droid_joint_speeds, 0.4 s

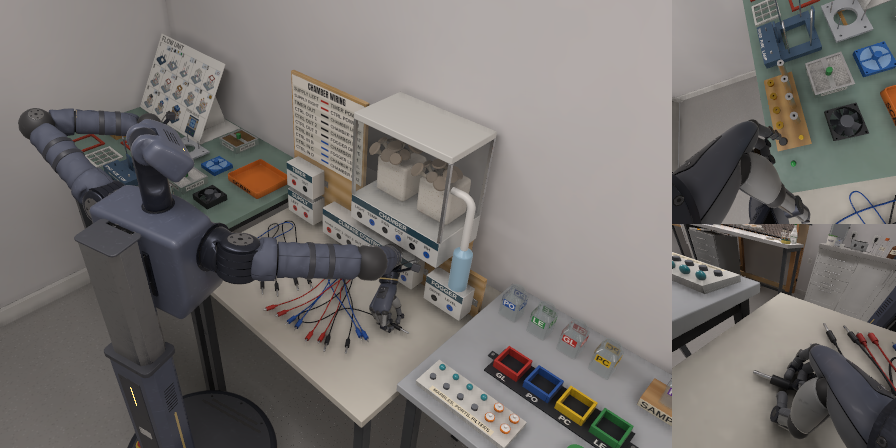R joints 77 53 -115 68 -89 98 34, 409 -513 796, -6 -44 -90, -99 14 0, 8, tips 18 31 106, 18 64 107, 6 43 74, -10 40 66, -22 39 60. L joints -12 115 14 126 -81 76 -42, 414 341 1057, 17 -49 -85, 0 -87 50, 72, tips 15 12 123, 16 -106 124, 6 -44 74, -10 -40 66, -21 -39 60. Torso joints 701. Base. Camera -743 -964 2133, 69 40 -61, 51 -86 1

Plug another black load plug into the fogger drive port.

[0.00, 0.00, 0.00, -0.01, 0.00, 0.00, 0.00, 0.99, 0.000, 0.011, 0.000, 0.001, -0.010, 0.002, 0.000, 0.000, 0.000, 0.000, 0.000, 0.000, 0.000, 0.000, 0.000, -0.01, 0.01, 0.01, 0.00, 0.00, 0.00, 0.00, 0.25, 0.000, 0.000, 0.000, 0.000, 0.000, 0.000, 0.000, 0.000, 0.000, 0.000, 0.000, 0.000, 0.000, 0.000, 0.000, -0.001, 0.000, 0.000, 0.000]
